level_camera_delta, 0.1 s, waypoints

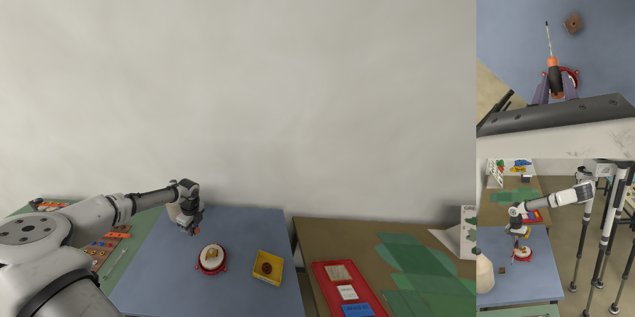R -191 598 440, -5 100 0, 44 2 90, 25. Base. Camera 748, 0 49 87, 100 0 0

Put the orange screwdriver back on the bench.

R494506502503489505475 B500500500
